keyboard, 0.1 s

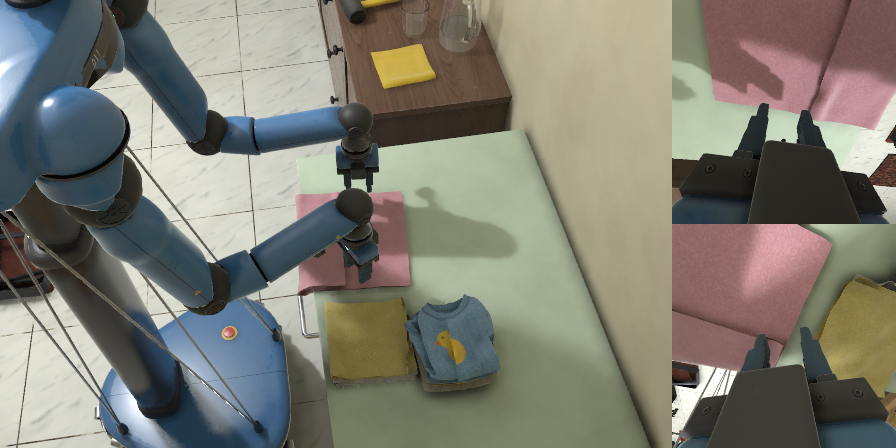R -12 1311 823, 1 100 0, 55 0 -83, 40. L -7 1315 1059, 1 100 0, -100 1 -2, 38. Base. Camera 2172, -4 81 58, 100 5 0

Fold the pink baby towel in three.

R> d8 r1 w1 q4 L> d7 z3
